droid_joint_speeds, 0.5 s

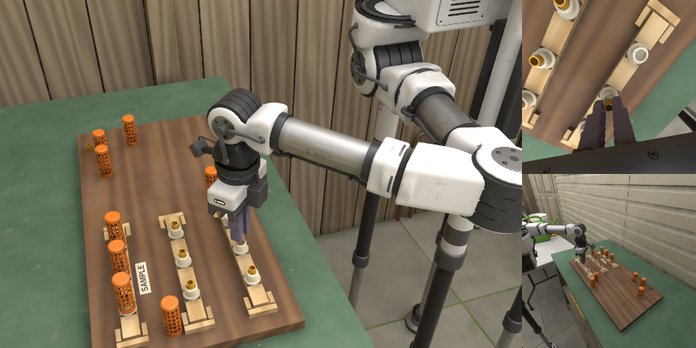R joints -91 90 86 135 87 93 0, 550 133 83, 0 1 -100, -70 -71 0, 11. Torso joints 641. Base. Camera 708 753 702, -24 -75 -62, -95 30 0

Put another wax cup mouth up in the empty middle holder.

[0.00, -0.02, 0.05, 0.00, 0.05, -0.02, 0.00, 0.92, 0.000, 0.000, 0.000, 0.000]
